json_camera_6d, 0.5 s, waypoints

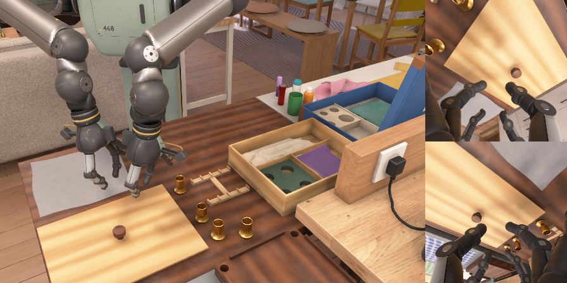R -248 85 912, 20 88 42, 35 -47 81, 30, tips 0 -25 145, 23 102 129, 0 23 146, -23 102 130. L -166 101 885, -17 82 54, -34 47 -81, 30, tips 0 25 145, 23 -103 129, 0 -23 146, -23 -102 129. Base. Camera 1505, 0 -84 -55
{"right": {"position": [-0.248, 0.085, 0.912], "rotation": [-0.915, 0.017, 0.402, 0.348, -0.470, 0.812], "gripper": 0.030, "thumb": [0.000, -0.025, 0.145], "index": [0.023, 0.102, 0.129], "middle": [0.000, 0.023, 0.146], "ring": [-0.023, 0.102, 0.130]}, "left": {"position": [-0.166, 0.101, 0.885], "rotation": [0.923, 0.328, -0.202, -0.344, 0.468, -0.814], "gripper": 0.030, "thumb": [0.000, 0.025, 0.145], "index": [0.023, -0.103, 0.129], "middle": [0.000, -0.023, 0.146], "ring": [-0.023, -0.102, 0.129]}, "base": [0.000, 0.000, 0.000]}

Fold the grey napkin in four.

{"right": {"position": [-0.359, 0.027, 1.062], "rotation": [-0.705, -0.293, 0.645, 0.704, -0.393, 0.591], "gripper": 0.031, "thumb": [0.000, -0.025, 0.145], "index": [0.023, 0.102, 0.129], "middle": [0.000, 0.023, 0.147], "ring": [-0.023, 0.102, 0.130]}, "left": {"position": [-0.275, 0.092, 0.961], "rotation": [0.693, 0.446, -0.567, -0.718, 0.348, -0.603], "gripper": 0.030, "thumb": [0.000, 0.025, 0.145], "index": [0.023, -0.103, 0.129], "middle": [0.000, -0.023, 0.147], "ring": [-0.023, -0.102, 0.130]}, "base": [0.000, 0.000, 0.000]}
